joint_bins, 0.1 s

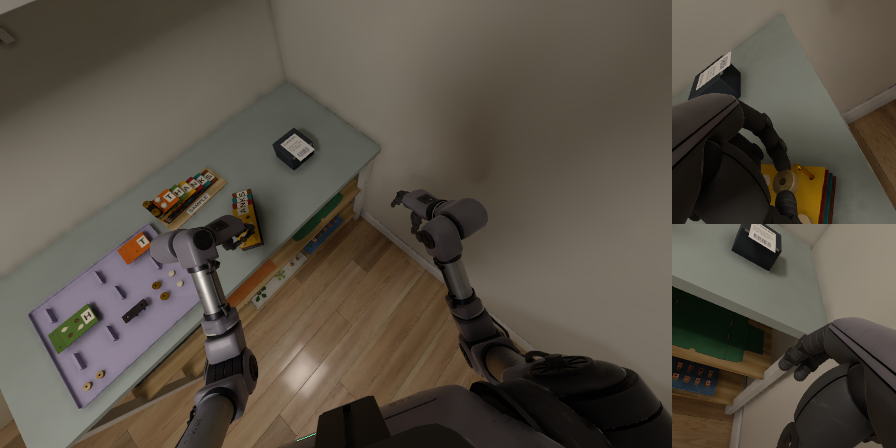R joints -7 17 133 17 -87 5, 410 -301 147, 0 0 -100, 99 15 0, 88, tips 15 -4 125, 25 98 125, 5 99 125, -11 40 66, -27 37 59. L joints 14 4 104 32 -92 -43, 507 205 90, 0 0 -100, -62 78 0, 7, tips 15 -31 108, 22 -60 109, 5 -44 65, -12 -42 57, -28 -39 52. Torso joints 557. Base. Head -17 69. Camera 213 -17 784, 35 -11 -93, -29 -96 0

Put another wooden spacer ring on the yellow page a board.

128 129 128 129 128 129 233 128 128 128 128 128 128 128 128 128 128 128 128 128 128 128 130 123 126 123 128 128 0 128 128 128 128 128 128 128 128 128 128 128 128 128 128 128 128 128 128 128 128 128
